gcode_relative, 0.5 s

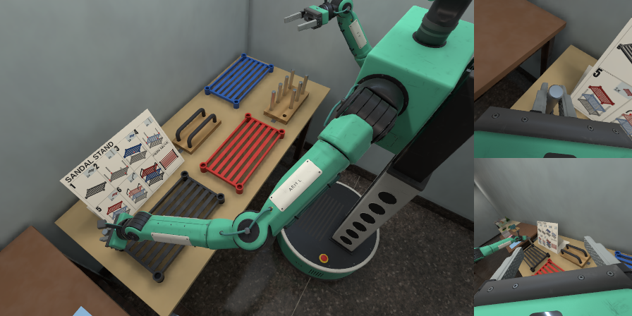R 517 -141 500, 50 86 -14, 82 -52 -24, 110. L 579 859 135, 66 45 -61, 57 -82 1, 19. Base. Camera 10 816 1074, 37 -44 -82, -77 -64 0

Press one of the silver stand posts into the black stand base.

T1 G91 G1 X-0.2 Y1.9 Z0.3
T2 G91 G1 X-0.1 Y3.2 Z17.7 A0.0 B0.2 C0.2 S0.4
